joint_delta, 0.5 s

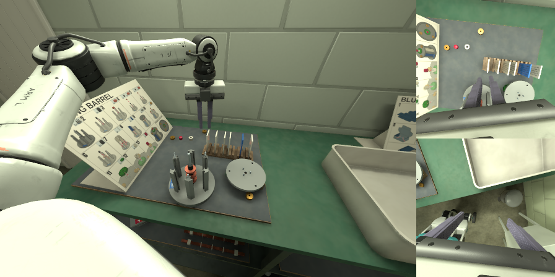R joints -12 130 27 103 -49 90 -153, 383 -348 289, 0 0 -100, 0 -100 0, 128. L joints 116 45 -109 81 -76 91 -111, 537 309 192, 6 4 -100, 59 -81 0, 21. Torso joints 369. Head 32 38. Camera 143 46 490, 67 42 -62, 53 -85 0

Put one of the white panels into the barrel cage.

R499500500499500500500500 L425438515335513501254500
